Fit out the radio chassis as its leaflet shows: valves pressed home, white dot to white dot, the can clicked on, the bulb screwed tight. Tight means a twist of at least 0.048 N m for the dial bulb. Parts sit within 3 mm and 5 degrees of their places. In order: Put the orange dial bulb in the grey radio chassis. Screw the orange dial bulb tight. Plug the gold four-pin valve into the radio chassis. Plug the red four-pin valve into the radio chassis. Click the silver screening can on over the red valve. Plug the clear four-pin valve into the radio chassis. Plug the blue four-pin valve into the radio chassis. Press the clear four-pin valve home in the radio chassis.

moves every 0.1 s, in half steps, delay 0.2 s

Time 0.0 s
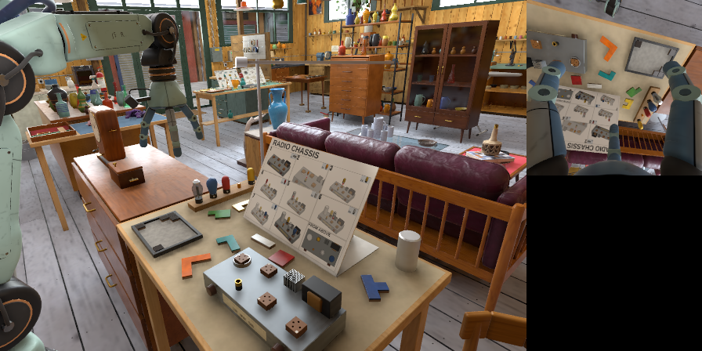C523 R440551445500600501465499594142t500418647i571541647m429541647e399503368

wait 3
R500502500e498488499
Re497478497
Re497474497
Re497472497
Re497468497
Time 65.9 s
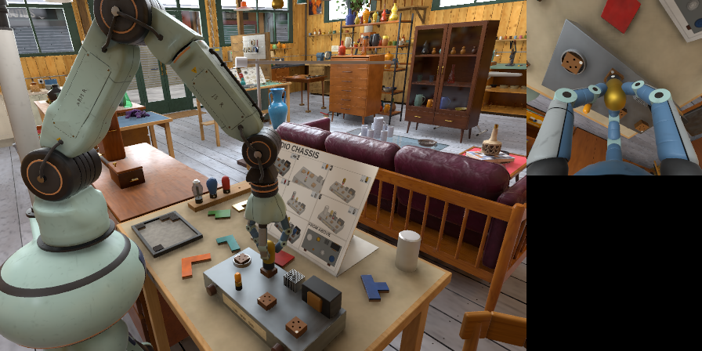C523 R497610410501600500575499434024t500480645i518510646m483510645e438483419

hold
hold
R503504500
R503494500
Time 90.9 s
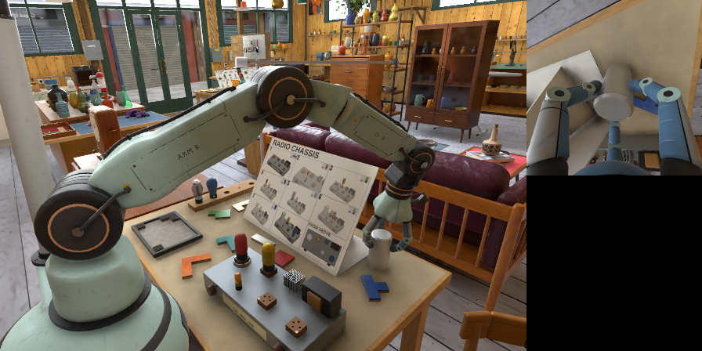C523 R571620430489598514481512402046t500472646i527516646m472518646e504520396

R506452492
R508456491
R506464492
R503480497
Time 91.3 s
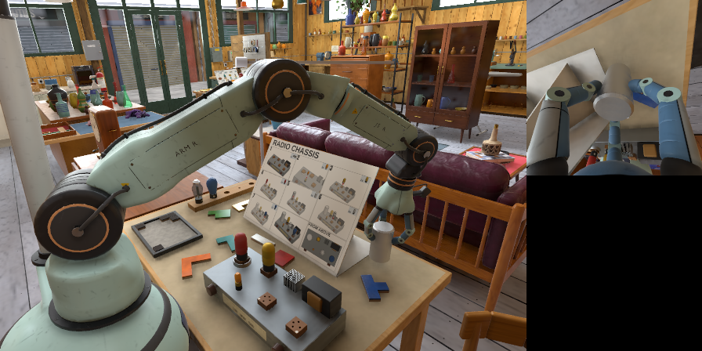C523 R571613429489598514481512402046t500472646i527516646m472518646e503516395

hold
R500500500
hold
R500498497
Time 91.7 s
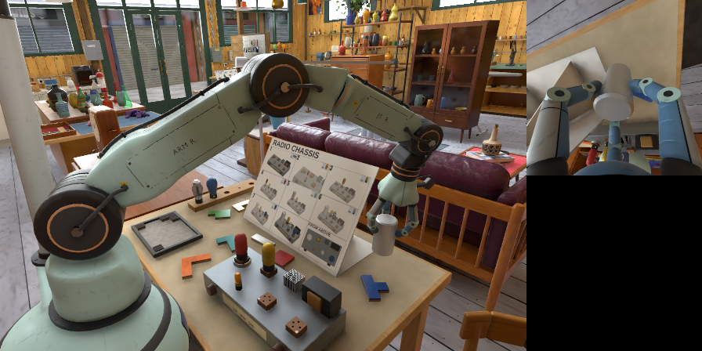C523 R572608428489598514481512402046t500472646i527516646m472518646e502515394

R492490488
R482478474
R469456453
R458438432
R448426422
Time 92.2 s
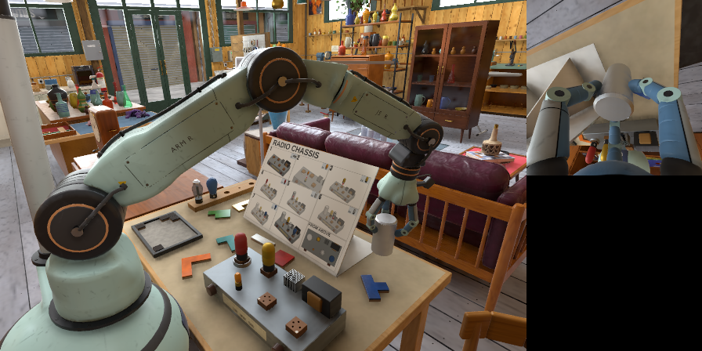C523 R570606425489598514481512402046t500472646i527516646m472518646e500511393

R445426419t500523490i469483483m529480484
R447424418
R442424420
R429432432499492502500
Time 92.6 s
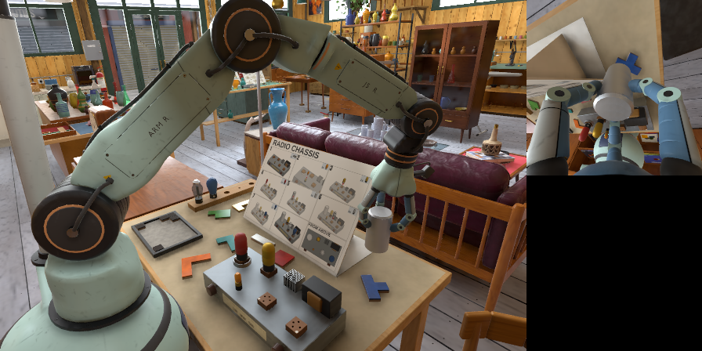C523 R560591410489598514481512403046t500472646i527516646m472517646e489494384

R414442450497484500500
R398464484497474500500
R388488520496466499500
R387506543494460500500
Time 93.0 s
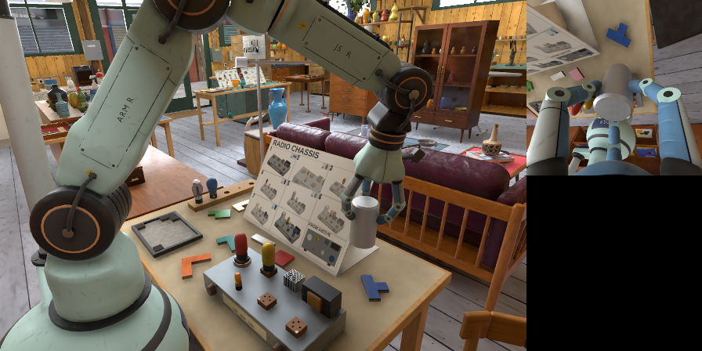C523 R545577395489599513487512402046t500471646i526517646m471517646e473479377

R388514552494458500500
R391518554497460500500
R391518554497460500500i470482483m530482484
R394516554496460502500
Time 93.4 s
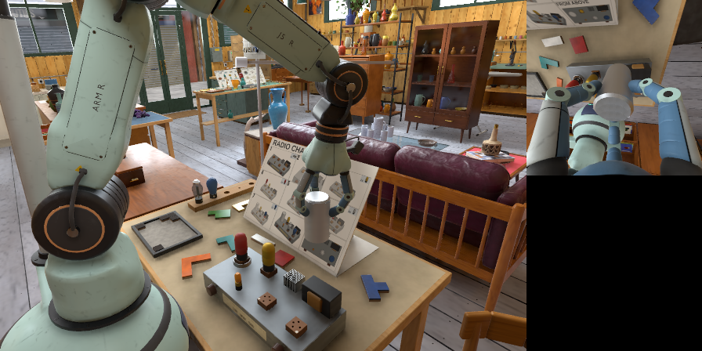C523 R521577402488599507514508401046t500471646i526517646m471517646e456471379

R392516556497460503500
R397516554497462503500
R405516547497464503500
R426512537499472504500
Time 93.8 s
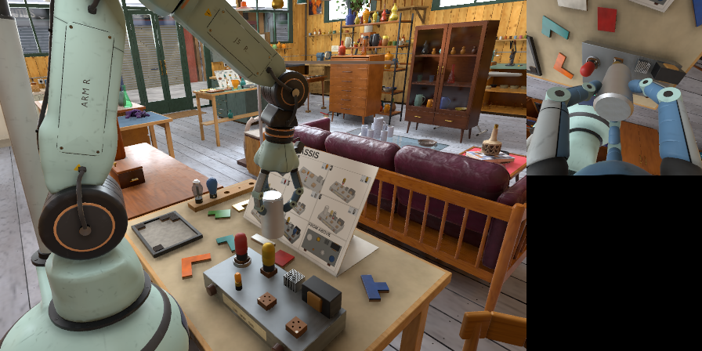C523 R497581414487599500543505410046t500471646i526516646m471517646e443467380

R452508525500482503500
R478504513
hold
hold
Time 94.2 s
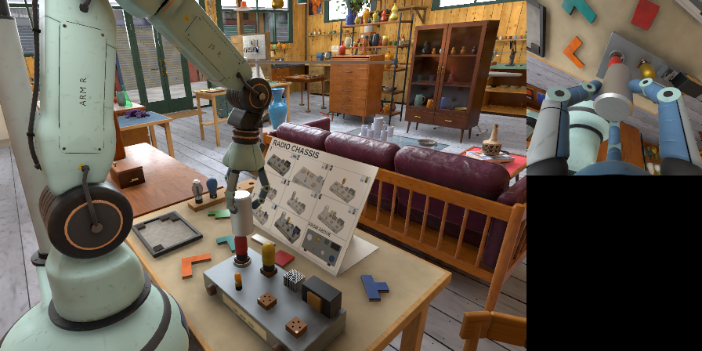C523 R481584422487599495561504421046t500471646i526516646m471517646e438466381

hold
hold
R499514502502500501500
R496530502
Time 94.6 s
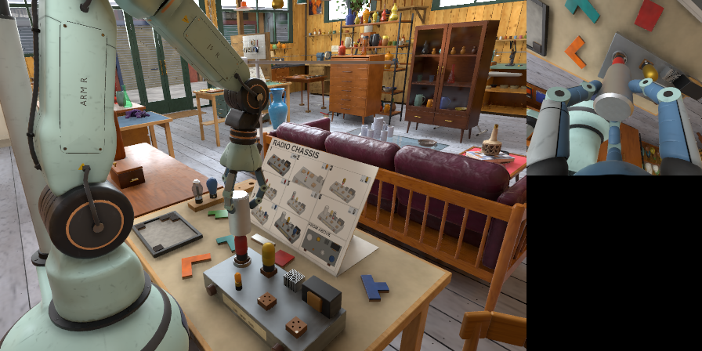C523 R480584422486599495561505421046t500471646i526516646m471517646e438466381

R497548503
R499562502
R500568500
R500566500
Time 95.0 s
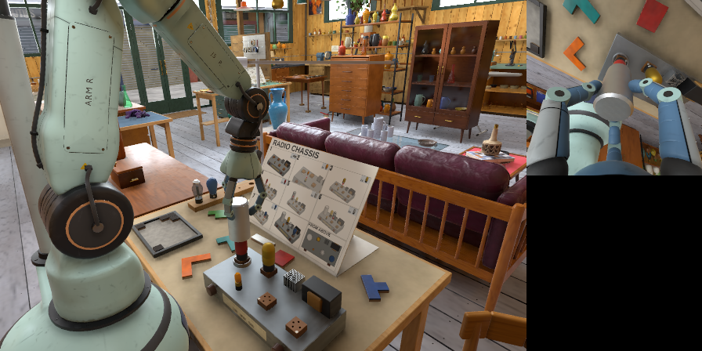C523 R480590423486599496561506421046t500471646i526516646m471517646e442467384

R500550500
R498534499
R498524499
R500522500
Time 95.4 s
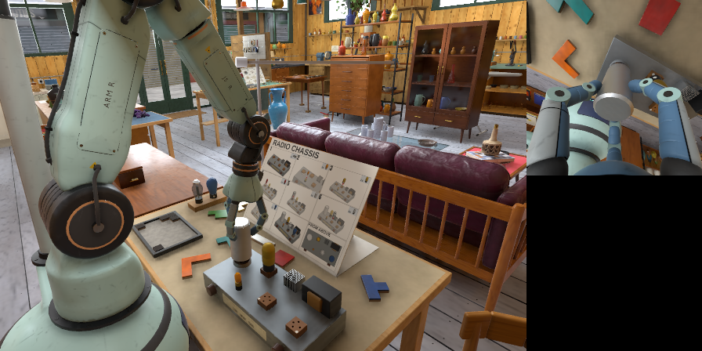C523 R480604423485599496561506421046t500471646i526516646m471517646e450471391

R500520500
R500518500
hold
hold
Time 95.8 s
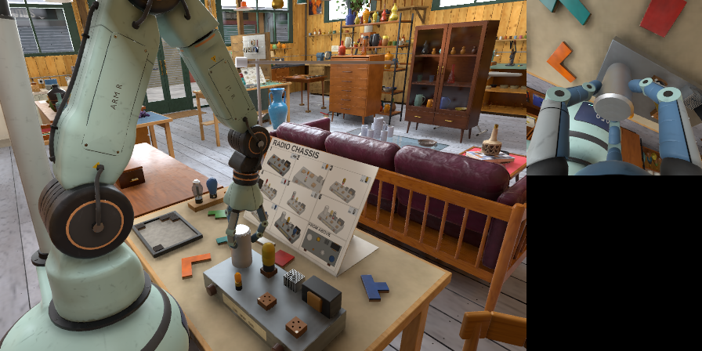C523 R480609423486599496561506421046t500471646i526516646m471517646e454473394

R498502499
R498498499i471483484m531483484
R500498497
hold
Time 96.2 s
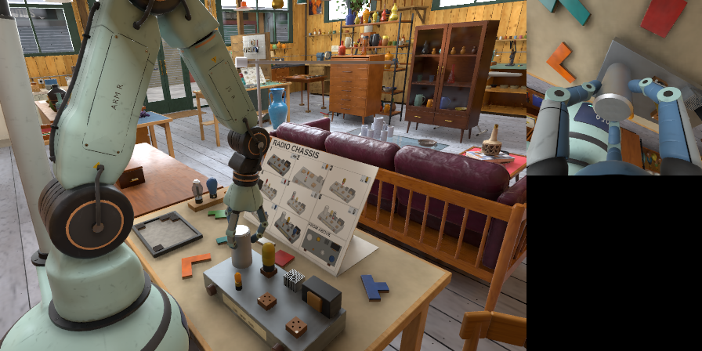C523 R480609423486599496561506421046t500471646i526516646m471517646e454473394

hold
Rt500512496i484491494m517490494
Rt500499500i499500500m501500500
Rt500498500i502501500m498501500
R500500500t500497500i503502500m497502500
Rt500492500i506504500m494504500
Rt500491500i506504500m494504500
Rt500494500i504502500m497501500
